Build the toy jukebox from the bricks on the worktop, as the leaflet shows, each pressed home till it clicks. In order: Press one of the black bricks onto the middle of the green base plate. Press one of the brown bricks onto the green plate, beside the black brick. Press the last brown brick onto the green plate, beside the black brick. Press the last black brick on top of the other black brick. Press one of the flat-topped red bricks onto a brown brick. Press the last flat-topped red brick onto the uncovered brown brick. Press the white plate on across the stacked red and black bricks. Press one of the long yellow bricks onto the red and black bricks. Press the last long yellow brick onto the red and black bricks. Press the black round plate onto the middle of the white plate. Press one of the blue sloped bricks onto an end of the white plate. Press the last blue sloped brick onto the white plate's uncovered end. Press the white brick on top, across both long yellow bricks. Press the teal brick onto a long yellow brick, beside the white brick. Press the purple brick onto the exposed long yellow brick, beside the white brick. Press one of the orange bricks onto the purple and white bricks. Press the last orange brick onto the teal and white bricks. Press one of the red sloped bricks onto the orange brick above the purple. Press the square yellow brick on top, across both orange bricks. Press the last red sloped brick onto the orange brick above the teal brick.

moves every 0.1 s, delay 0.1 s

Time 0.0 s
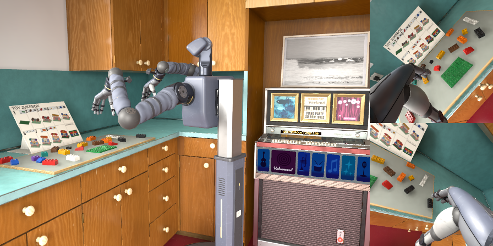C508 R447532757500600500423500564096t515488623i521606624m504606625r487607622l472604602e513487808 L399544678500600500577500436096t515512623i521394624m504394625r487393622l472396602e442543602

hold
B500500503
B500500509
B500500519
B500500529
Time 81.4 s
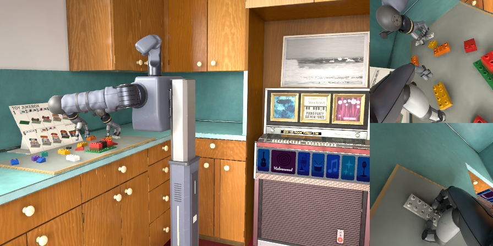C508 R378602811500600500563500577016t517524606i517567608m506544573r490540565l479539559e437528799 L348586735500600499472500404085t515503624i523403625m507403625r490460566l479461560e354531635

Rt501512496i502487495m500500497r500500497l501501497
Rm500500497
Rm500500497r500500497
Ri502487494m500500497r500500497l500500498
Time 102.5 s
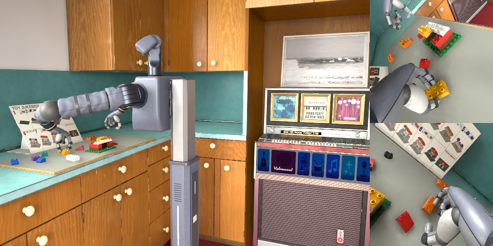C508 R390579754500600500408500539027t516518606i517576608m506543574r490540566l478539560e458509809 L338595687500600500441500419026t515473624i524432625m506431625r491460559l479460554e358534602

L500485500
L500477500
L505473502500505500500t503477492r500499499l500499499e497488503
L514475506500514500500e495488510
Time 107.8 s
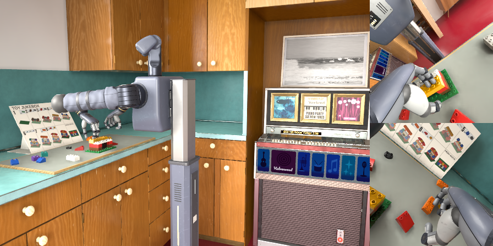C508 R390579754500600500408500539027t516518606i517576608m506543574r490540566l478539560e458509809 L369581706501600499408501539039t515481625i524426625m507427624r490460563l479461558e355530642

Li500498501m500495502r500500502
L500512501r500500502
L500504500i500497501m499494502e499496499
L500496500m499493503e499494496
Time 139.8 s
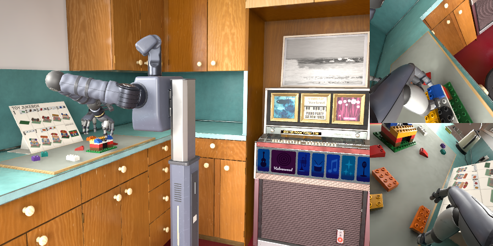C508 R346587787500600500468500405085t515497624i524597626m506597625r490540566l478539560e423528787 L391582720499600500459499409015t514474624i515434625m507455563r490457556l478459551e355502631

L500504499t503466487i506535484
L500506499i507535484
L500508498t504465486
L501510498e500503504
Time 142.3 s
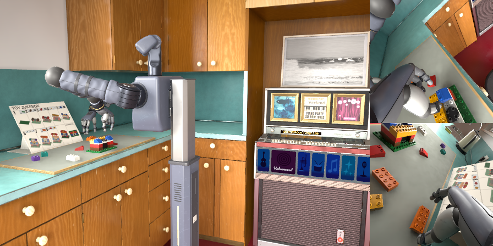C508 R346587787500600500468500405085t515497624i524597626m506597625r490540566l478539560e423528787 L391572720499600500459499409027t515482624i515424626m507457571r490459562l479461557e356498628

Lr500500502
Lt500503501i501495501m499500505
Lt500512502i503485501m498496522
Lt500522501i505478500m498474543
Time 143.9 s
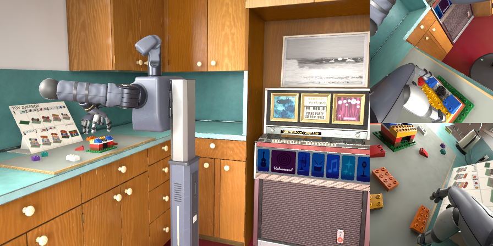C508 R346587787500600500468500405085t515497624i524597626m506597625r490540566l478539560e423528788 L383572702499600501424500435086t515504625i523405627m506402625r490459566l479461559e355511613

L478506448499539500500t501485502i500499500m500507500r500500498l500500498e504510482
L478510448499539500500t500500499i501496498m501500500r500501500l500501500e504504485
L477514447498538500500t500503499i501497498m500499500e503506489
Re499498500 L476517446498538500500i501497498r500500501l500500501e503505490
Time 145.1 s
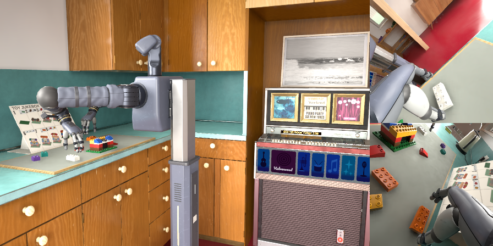C508 R346587787500600500468500405085t515497624i524597626m506597625r490540566l478539560e423528787 L362586651500600500416500554083t515502625i523405627m506404625r490460566l479461559e360520595

Li501496498
Li501496498
L500502499t500497500i500493498m500501500r500500499
L500510500i500494498m500503500
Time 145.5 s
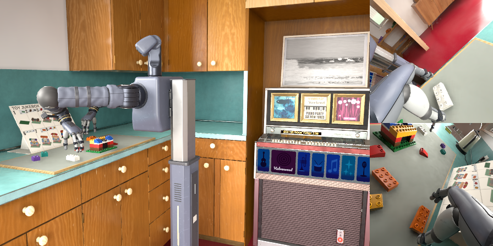C508 R346587787500600500468500405085t515497624i524597626m506597625r490540566l478539560e423528787 L362586651501600499416501554084t515503625i524405627m506403625r490460567l478461560e359519596

L500519500t500496500i500496498m500505500
L500520500t500496500i500498499m500505500
L500515500t500496500m500505500
L500510500t500496500m500505500
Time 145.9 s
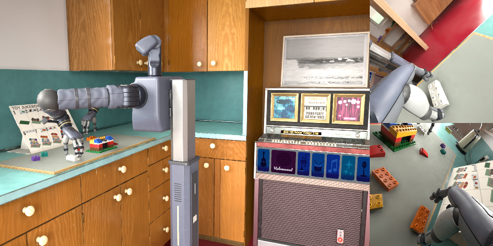C508 R346587787500600500468500405085t515497624i524597626m506597625r490540566l478539560e423528787 L361593651501600499416501554077t515498625i523404627m506408625r490460566l478461560e359522596

L501506500t500496500i501496498m500505500
Lt500496500i501491498m500505500
Lt500496500m500505500
Lt500497500m500505500
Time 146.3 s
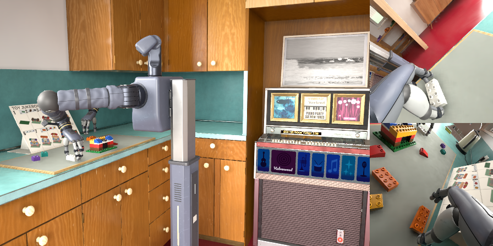C508 R346587787500600500468500405085t515497624i524597626m506597625r490540566l478539560e423528787 L362595651501600499416501554070t515493625i524402627m506414625r490460566l478461560e359524597

L500499500t500497500m500505500
L500494500t500495500i500501500m500503499l501500499
L500488500t500485499i499506502m500506499r500500498l501500497
L500480500t501476497i499510502m500511497r500500497
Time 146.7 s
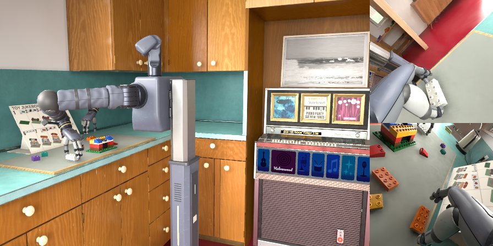C508 R346587787500600500468500405085t515497624i524597626m506597625r490540566l478539560e423528787 L361594651500600500416501554069t515492625i524400626m506417625r490460566l479461559e359523597

L501476502500499500500t501476497i499508502m500512498r500500497
Re501500500 L503476510500492500500i500507501m500517497r500500497l501500497e499488502
L506478520500484500500i500505500m500520496r500500497
L509480533500474500500t499481497
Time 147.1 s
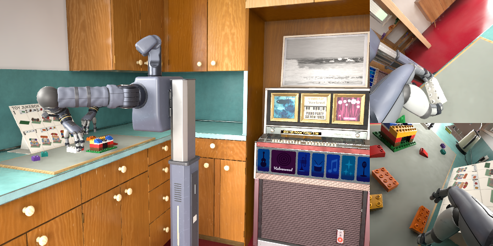C508 R346587787500600500468500405085t515497624i524597626m506597625r490540566l478539560e423528787 L362584654500600500412500547059t517486624i523410628m506414626r490460562l479461556e359520596

L512482543500466500500t499479497i500503500m500521496r500500497l500500498
L513484547500462500500e496496511
L514485547500461500500i500502500r500499497l500499498e497494509
L514487547501461500500e498494507
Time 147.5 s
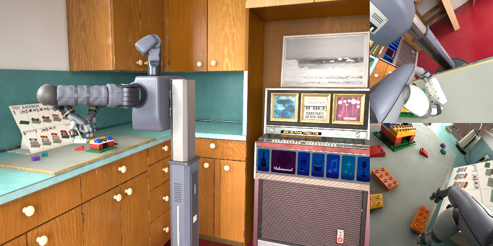C508 R346587787500600500468500405085t515497624i524597626m506597625r490540566l478539560e423528787 L367577672500600499400500499059t517487625i523412628m506414626r490460559l479461553e357517601

L514490547501461500500e498495508
L514493547501461500500t498478496i500501500r499499499l500499499e498494509
L513496547501462501500e498489509
L514500547501462501500e497488516
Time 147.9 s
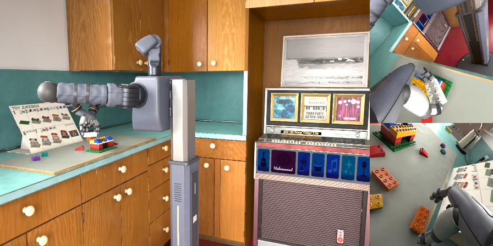C508 R346587787500600500468500405085t515497624i524597626m506597625r490540566l478539560e423528787 L373573693500600499417499444059t516487625i523412628m506415626r490459557l479459552e356514605

L514502545501463500500r500499499l500499499e497483520
L512505537502469500500
L508507527502478500500
L504505514501488500500
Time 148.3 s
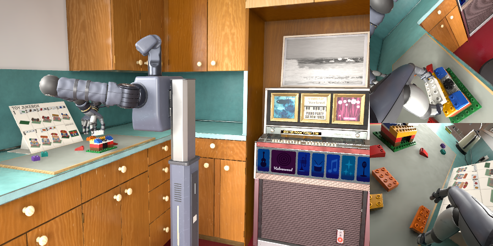C508 R346587787500600500468500405085t515497624i524597626m506597625r490540566l478539560e423528787 L378574710501600499453499412059t516487624i523412628m506414626r490458556l478458551e355508613

L502502504
hold
hold
L500504497502503501500
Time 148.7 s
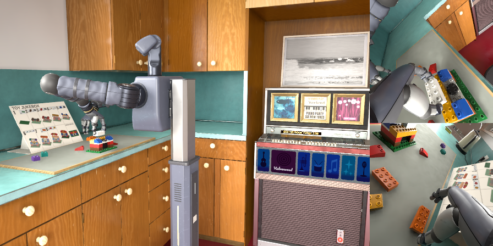C508 R346587787500600500468500405085t515497624i524597626m506597625r490540566l478539560e423528787 L379575712501600500459500409059t516487624i523412628m506414626r490458556l478458551e355506616

L500508496503505502500
L500508497
L500506498
L502504499
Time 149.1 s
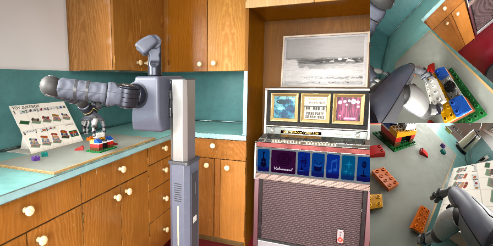C508 R346587787500600500468500405085t515497624i524597626m506597625r490540566l478539560e423528787 L379578711499600502455502411059t516487624i523412628m506414626r490458556l478458551e355508615

hold
L502501500
L501502499
hold
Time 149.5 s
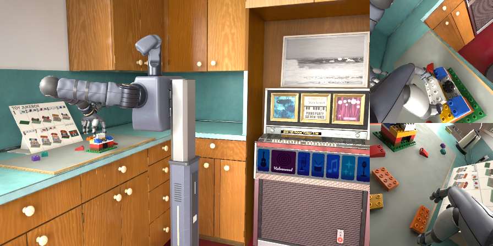C508 R346587787500600500468500405085t515497624i524597626m506597625r490540566l478539560e423528787 L379579711499600502455502411059t516487624i523412628m506414626r490458556l478458551e355509615

hold
L500503499t499474495i500504500m500523495r500499500
L500505499t500467492i500508500m500526493
L500507499i500508500
L500510499t500465491i500509500m500528493
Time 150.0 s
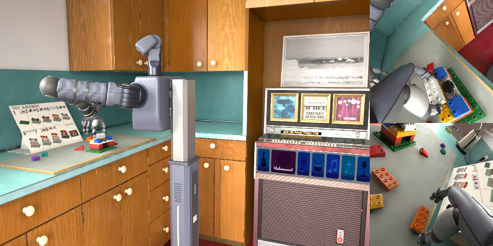C508 R346587787500600500468500405085t515497624i524597626m506597625r490540566l478539560e423528787 L379579711499600503455502411058t515486624i523413628m506414626r490457556l478458551e355509614

L500513499
L500515499t503464491i499509500m499525495e499504504
L500514499e499504503
L500512499e499504502
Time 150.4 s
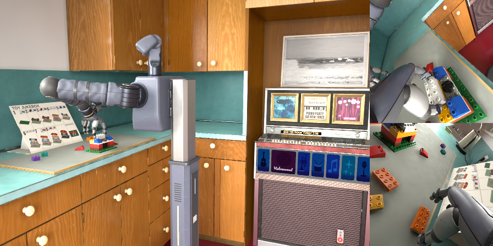C508 R346586787500600500468500405085t515497624i524597626m506597625r490540566l478539560e423528787 L379580711499600503455502411058t515487624i523413627m507415625r490457556l478458551e354509615

L499507499e500500503
L499502499e500500500
L500501499
hold
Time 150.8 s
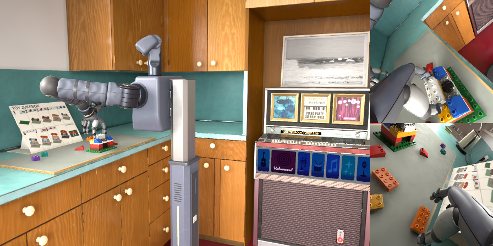C508 R346587787500600500468500405085t515497624i524597626m506597625r490540566l478539560e423528787 L379580711499600503455502411058t516486624i523413627m506414626r490457556l478458551e355509615

hold
hold
L500501499t501472494i500507500m500520496
L500500499t500490499i500502500m500507499
L500499499t500501500i500499500m500499500
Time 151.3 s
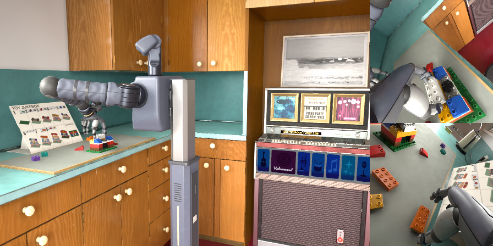C508 R346587787500600500468500405085t515497624i524597626m506597625r490540566l478539560e423528787 L379580711499600502455502411058t515486624i523413627m506414626r490457556l478458551e355509615

L500496499t500502500i500498500m500498500
L500485500t500503500i500497501m500497500
L498476499500499500500t500504500i500499501m500497500
L488478493500495500500t500512500i500492499m500496500r500501502l500502504e505487487
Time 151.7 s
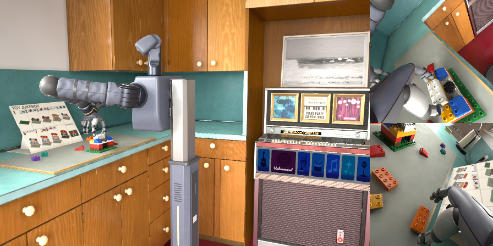C508 R346587787500600500468500405085t515497624i524597626m506597625r490540566l478539560e423528787 L379576711499600502455502411064t515489624i523409628m506411626r490457556l478458551e355508614

L475485485500489500500t500510500i500492498m500498500r500502506l500501503
L459494476499482500500t500506500i501493498r500501504l501502506
L447502468499476500500i501498499l500500503
L442509465500474499500i501502499r500502503l500500503e513503462
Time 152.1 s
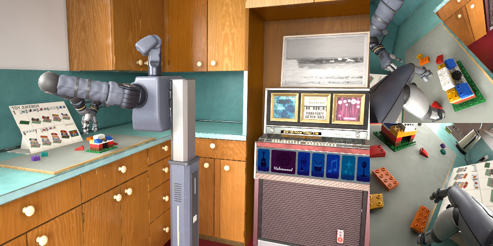C508 R346587787500600500468500405085t515497624i524597626m506597625r490540566l478539560e423528787 L366571703499600501474501403079t515499625i523402626m506408626r490459561l478460556e358504605

L442515464499474499500i500504499r500502504l500500502
L442518465499474500500i500506500
L443520466499474500500i500504500r500500502
L442520466499474500500m501500500r500499501l501500501e506506487
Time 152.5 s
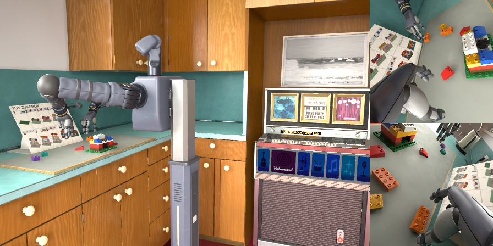C508 R346587787500600500468500405085t515497624i524597626m506597625r490540566l478539560e423528787 L341577688500600501513501401076t515499625i524407626m506408626r490461565l478460558e363507591

L444519466499475500500r500499501e504503492
L454516472500479501500
L467514480500485501500l500501501
L483508490499492501500
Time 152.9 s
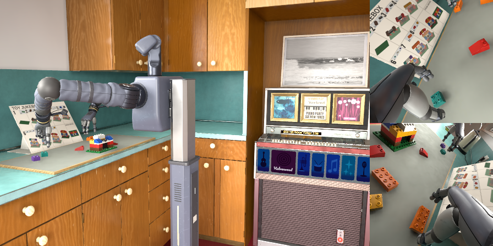C508 R346587787500600500468500405085t515497624i524597626m506597625r490540566l478539560e423528787 L320585674501600500545500411076t515499625i524408626m507408626r490460566l479460559e365510586

L495503497
hold
hold
hold
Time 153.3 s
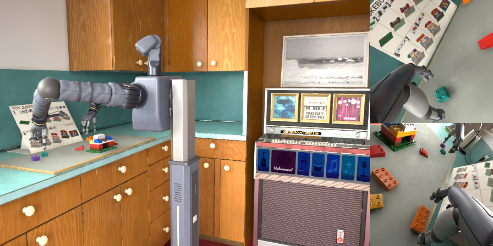C508 R346587787500600500468500405085t515497624i524597626m506597625r490540566l478539560e423528787 L317586673500600499549499413076t515499625i524408626m507408626r490460566l479461560e365511586

hold
L500500501
L501500501
L501500501
hold
